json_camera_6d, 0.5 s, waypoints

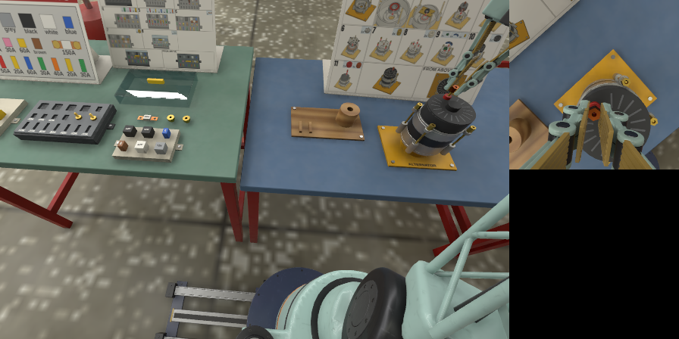R 564 -237 631, 0 52 85, 58 70 -43, 15. Base. Camera 1443, 0 -53 -85
{"arm": {"position": [0.564, -0.237, 0.631], "rotation": [0.817, -0.492, 0.300, 0.576, 0.697, -0.428], "gripper": 0.015}, "base": [0.000, 0.000, 0.000]}

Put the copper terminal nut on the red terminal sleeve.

{"arm": {"position": [0.564, -0.234, 0.636], "rotation": [0.818, -0.491, 0.300, 0.576, 0.697, -0.428], "gripper": 0.007}, "base": [0.000, 0.000, 0.000]}
